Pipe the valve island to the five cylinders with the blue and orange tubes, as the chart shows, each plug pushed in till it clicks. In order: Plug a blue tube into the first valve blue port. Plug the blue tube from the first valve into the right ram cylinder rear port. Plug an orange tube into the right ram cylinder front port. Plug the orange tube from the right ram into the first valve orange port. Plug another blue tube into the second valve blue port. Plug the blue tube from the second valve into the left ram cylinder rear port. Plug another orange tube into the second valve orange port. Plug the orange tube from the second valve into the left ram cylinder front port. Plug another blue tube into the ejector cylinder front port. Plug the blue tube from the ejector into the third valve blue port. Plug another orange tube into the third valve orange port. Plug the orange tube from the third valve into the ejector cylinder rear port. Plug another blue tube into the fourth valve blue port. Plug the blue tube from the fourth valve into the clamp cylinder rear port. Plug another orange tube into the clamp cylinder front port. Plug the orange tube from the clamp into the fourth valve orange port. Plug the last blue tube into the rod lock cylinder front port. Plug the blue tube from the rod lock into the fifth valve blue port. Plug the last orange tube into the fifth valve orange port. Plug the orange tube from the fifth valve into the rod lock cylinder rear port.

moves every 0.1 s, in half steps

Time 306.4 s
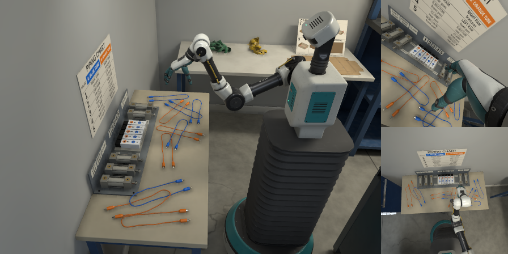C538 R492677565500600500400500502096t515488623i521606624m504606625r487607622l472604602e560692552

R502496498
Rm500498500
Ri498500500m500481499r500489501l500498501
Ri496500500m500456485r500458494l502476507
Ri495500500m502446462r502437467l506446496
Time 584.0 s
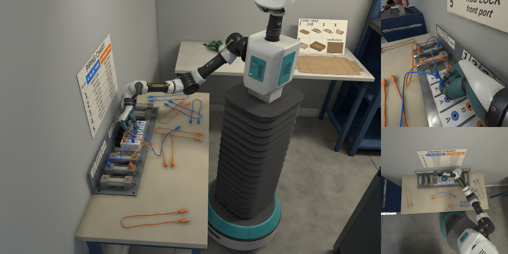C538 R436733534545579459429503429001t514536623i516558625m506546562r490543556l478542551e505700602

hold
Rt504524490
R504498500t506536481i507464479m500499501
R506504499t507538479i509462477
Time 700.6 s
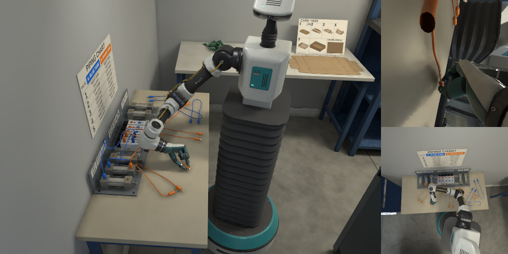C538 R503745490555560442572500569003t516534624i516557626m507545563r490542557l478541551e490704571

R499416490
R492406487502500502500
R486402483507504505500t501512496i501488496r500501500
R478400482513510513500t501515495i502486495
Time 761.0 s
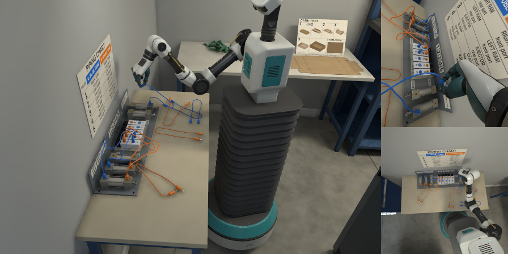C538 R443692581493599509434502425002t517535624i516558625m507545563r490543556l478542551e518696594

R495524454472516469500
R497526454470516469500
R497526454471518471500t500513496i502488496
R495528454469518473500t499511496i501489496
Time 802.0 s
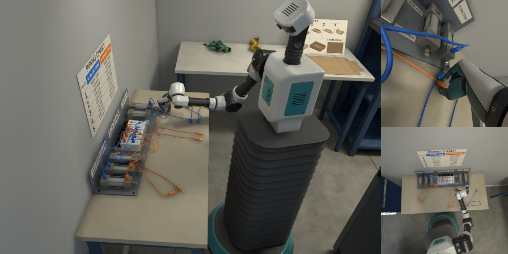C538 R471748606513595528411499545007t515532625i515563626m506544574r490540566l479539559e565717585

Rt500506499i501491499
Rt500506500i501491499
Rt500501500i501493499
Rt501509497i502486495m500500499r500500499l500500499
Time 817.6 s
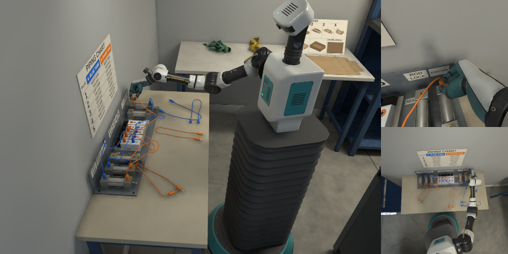C538 R424729608467579449416500554002t515535624i516559626m506545563r490543556l478542550e538695595

hold
hold
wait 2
R502498500
R502502500496500502500
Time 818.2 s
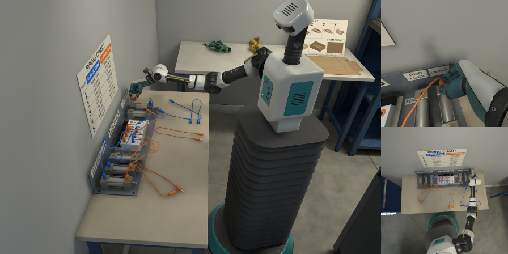C538 R424729608467579449416500554002t515535624i516559626m506545563r490543556l478542550e538695595

R504506500490500503500
R504508502
R504506500
R502506498
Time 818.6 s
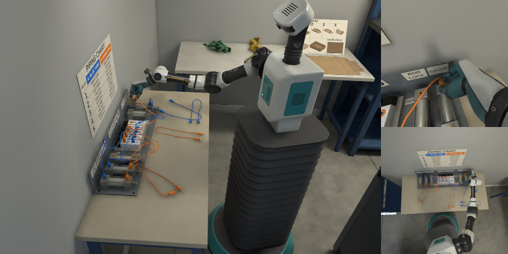C538 R424731609466577446416501554002t515535624i516559626m506545563r490543556l478542550e538694595

R504506496
R504506498
R504506498
R504508498
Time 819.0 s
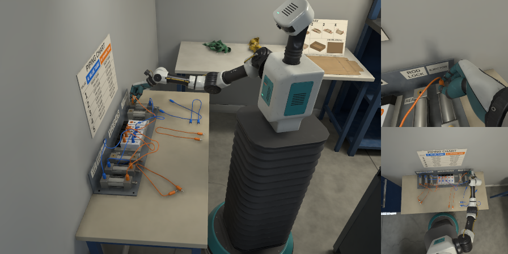C538 R424733608465577446416501554002t516535624i516559626m506545563r490543556l478542550e538695595

R504510498t502512496i502487495
R502494500t501515495i502484494
hold
R502492498
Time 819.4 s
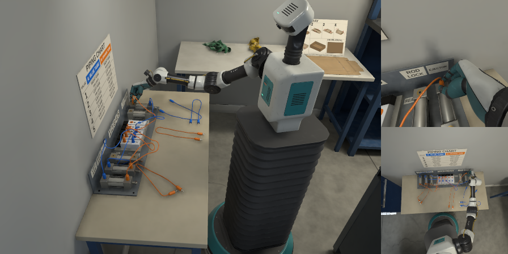C538 R423733609466577446416501554002t515535624i516558626m506545563r490543556l478542550e538695595

Rt502516494
hold
hold
R506500497t502518494i503482493
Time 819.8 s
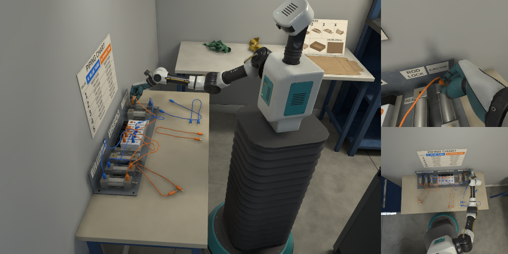C538 R424733608466577446416501554002t515535624i516558626m506545563r490543556l478542550e538695595

R506506495t503524491i505476490
R508512495t502520493i504480492
R508518495t503524490i505476489
R508520495t503527488i505471486
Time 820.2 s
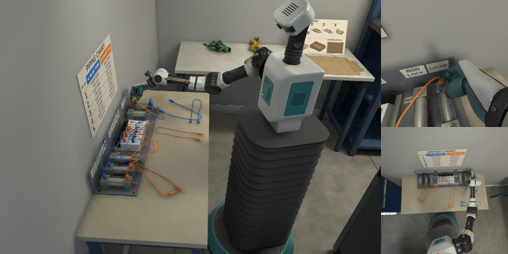C538 R424734608465576446416500554001t516536624i516558626m506545563r490543556l478542550e538695595

R508524495t503531485i505468483
Rt503535482i507464480
Rt504538478i508461476
R507520493t504539477i508459474
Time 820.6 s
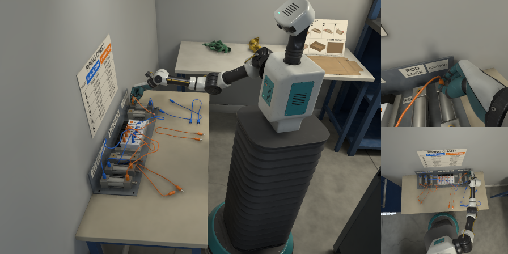C538 R424735608464576446416499554000t517537623i516559626m506545563r490543556l478542550e538695595

hold
Rt504537478
R507522493
R507524493
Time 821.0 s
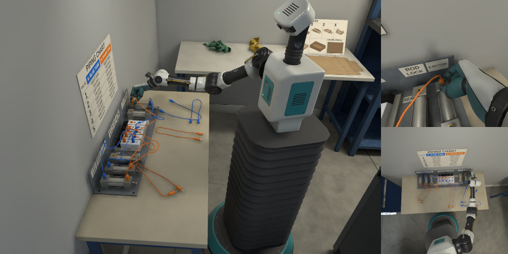C538 R424736608464576446416499554000t517539623i516560626m506545563r490543556l478542550e539696594

R507522493
Rt503536480i509457473
hold
hold
R504506498500500498500
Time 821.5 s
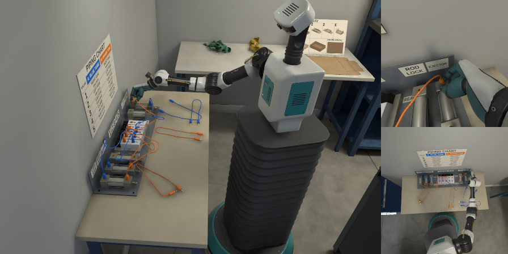C538 R424736608464576446416499554000t517539623i516560626m506545563r490543556l478542550e539696594

R502494500500500500500t502528486i506466482
R502492500t501510496i502488496
Rt501500500i500502500
Rt501498500i500504500
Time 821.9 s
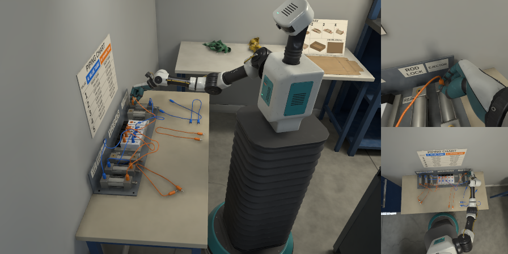C538 R424735608464576446416499554002t516536624i516560626m506545563r490543556l478542550e539696595

Rt500497499i499506500
Rt500494500i499505500m500499505r500500503l500498504
Rt499494501i499502500m500499504r500499503l500499503
Rt499496501m500499507r500498507l501498505
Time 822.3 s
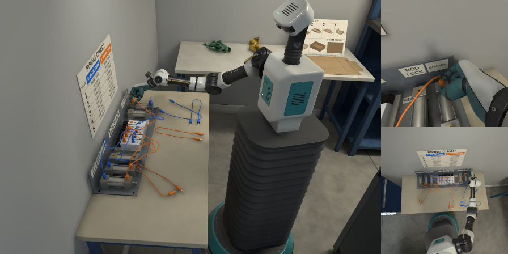C538 R424735608464576446416499554010t516530624i515566626m506544566r490542558l478540553e539696595

Ri500498500r500499504l501499503
Rm500501504r500500504
Rm500500502r500500502l500500502
Rm500500502r500500502
Rm500500502r500500502l500500502
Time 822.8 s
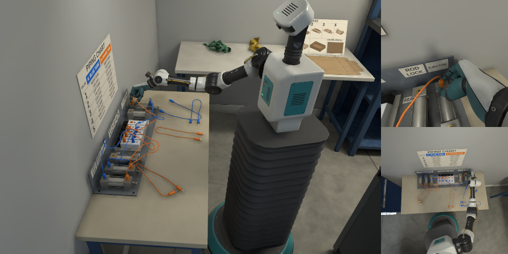C538 R424735608464576446416499554011t516529624i515565626m507544572r490541565l478539558e539696595

Rm500500502
R506488503t500498500i500502499m500500502r500499501l501500502
R511476509r500499501
R522450520
R539420528504498500500
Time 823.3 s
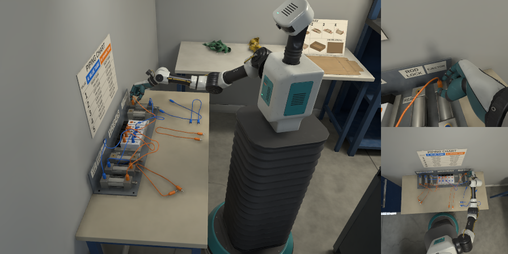C538 R426731610464576446416499554013t515527624i515566625m507544574r490540566l479539560e542696598

R553408522515484492500
R559420502534462482500
R558442481550448476500
R557462472558442479500
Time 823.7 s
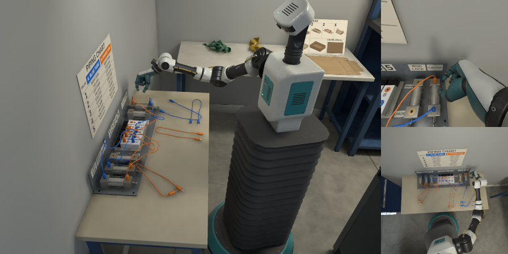C538 R437717613481588457407498536013t515527624i515566625m507544574r490540566l479539560e547691608

R559476465563440483500
R561486465563440489500
R565492465564440497500
R567500466563440503500
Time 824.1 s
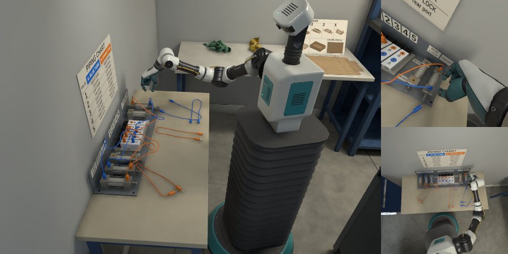C538 R449714608498600495400498496013t515527624i515566625m507544574r490540566l479539560e550693609

R569508468561442509500
R569516468560442515500
R565528471557442520500
R563538473555442526500
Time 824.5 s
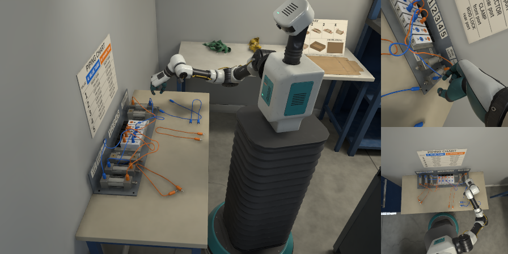C538 R462717604483593534410499457013t515527624i515566625m507544574r490540566l479539560e565696615

R560552475552442532500
R554564478549442539500
R541574485540448536500
R526582495530458531500
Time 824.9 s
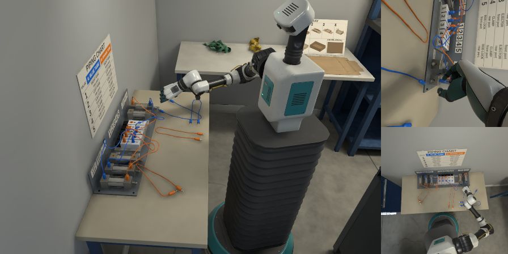C538 R471729600446569548433500425013t515527624i515566625m507544574r490540566l479539560e586695622

R508572503517474522500
R494552505507488511500
R490528503
hold
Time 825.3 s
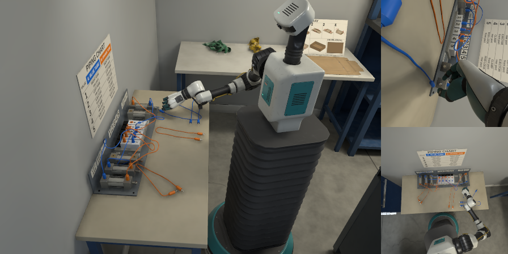C538 R471740601434560546443500418013t515527624i515566625m507544574r490540566l479539560e592702616

hold
hold
hold
R500498498
R494502501
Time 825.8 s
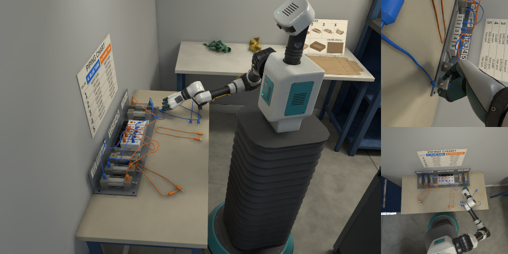C538 R470740601434560546443500418013t515527624i515566625m507544574r490540566l479539560e592702616

R485512506
R479520510
R477526511500500498500
R483524508
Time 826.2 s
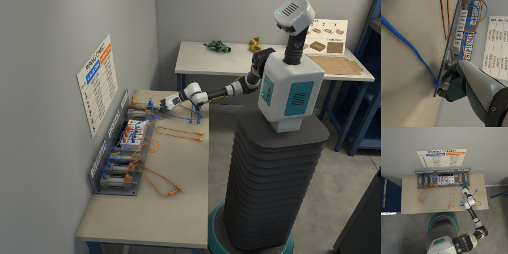C538 R466745604435560546443500418013t515527624i515566625m507544574r490540566l479539560e589706612

R490520503
R496516500
R498514500
R500508498
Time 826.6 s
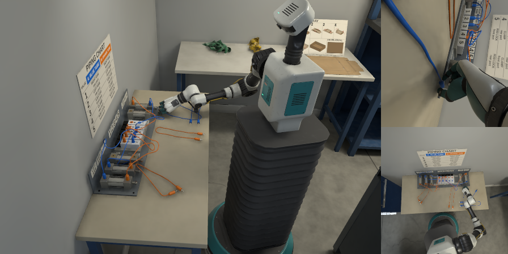C538 R465749604435560546443500418013t515527624i515566625m507544574r490540566l479539560e588708609

hold
R502500498
Rt501504500i500498500
Rt501508499i501494499m500500497r500500497l500500497
Rt501510498i501492498
